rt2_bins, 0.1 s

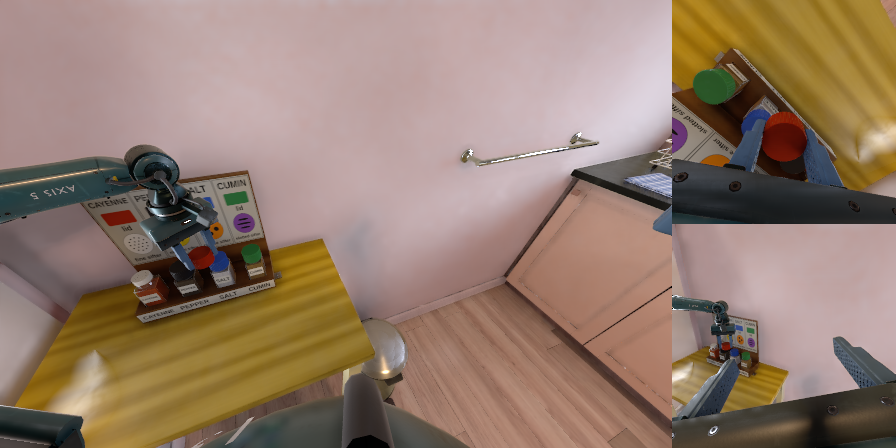R 300 -256 1367, 67 74 -7, 72 -63 28, 110. L 428 337 1083, 0 0 -100, -86 51 0, 43. Base. Camera 115 8 1444, 78 8 -62, 10 -100 0

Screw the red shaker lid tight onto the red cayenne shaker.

0 128 128 128 128 128 128 0 123 147 126 129 128 133 179 128 128 128
